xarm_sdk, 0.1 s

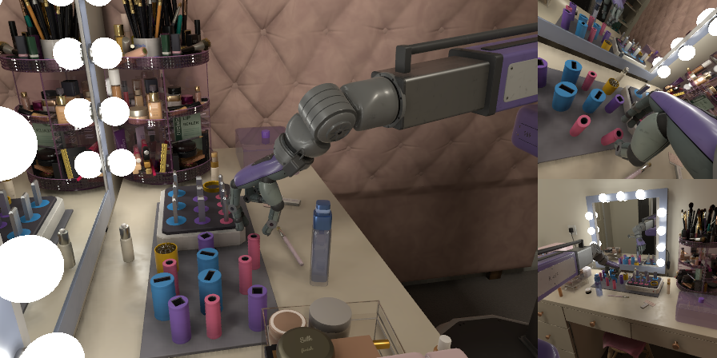R 749 115 90, 0 0 -100, 84 -55 0, 31, tips 15 25 122, 23 71 123, 6 70 123, -9 31 78, -18 32 70. Camera 816 745 447, -13 -91 -40, -99 14 0
arm.set_servo_cartesian([749.0, 114.7, 90.4, 179.9, 0.2, 56.9])
arm.set_gripper_position(279)
arm.move_thumb(15.1, 24.8, 121.8)
arm.move_index(23.4, 70.6, 122.6)
arm.move_middle(6.1, 70.2, 122.6)
arm.move_ring(-8.6, 31.4, 78.4)
arm.move_little(-18.1, 31.9, 70.4)

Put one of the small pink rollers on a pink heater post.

arm.set_servo_cartesian([748.5, 114.7, 77.9, 179.9, 0.2, 56.8])
arm.set_gripper_position(253)
arm.move_thumb(15.1, 27.8, 121.8)
arm.move_index(23.4, 69.6, 122.6)
arm.move_middle(6.1, 67.7, 122.6)
arm.move_ring(-8.6, 31.3, 77.6)
arm.move_little(-17.9, 32.8, 70.3)
